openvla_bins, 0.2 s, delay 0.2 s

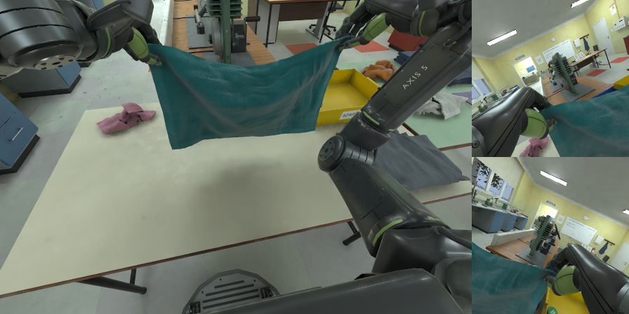R 246 -265 429, -38 20 90, -20 -97 13, 0, tips 16 42 123, 22 56 126, 4 54 123, -12 50 122, -28 52 109. L -163 -205 384, 19 14 97, 12 98 -17, 0, tips 16 -43 122, 21 -58 126, 4 -57 125, -12 -53 122, -28 -54 109. Base. Head -10 50. Camera 522, 0 -64 -77

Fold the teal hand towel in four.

116 122 127 141 115 120 0 128 128 128 128 128 128 128 128 128 128 128 128 128 128 128 128 128 128 128 128 128 0 128 128 128 128 128 128 128 128 128 128 128 128 128 128 128 128 128 128 128 128
